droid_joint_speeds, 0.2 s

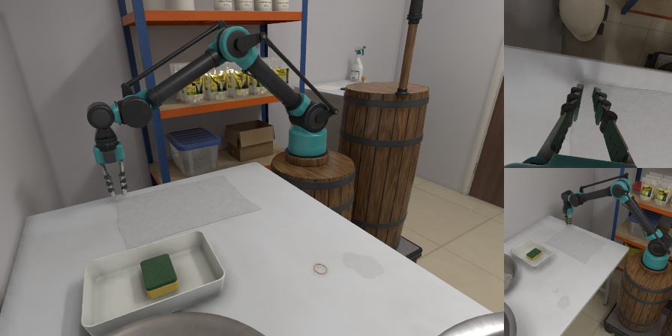R joints 2 49 117 0 90 -88, 998 -62 43, 0 0 -100, -100 6 0, 20. Camera 1024 942 498, -44 -81 -40, -87 49 -3

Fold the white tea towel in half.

[-0.01, 0.08, 0.11, 0.00, 0.00, 0.13, 0.83]
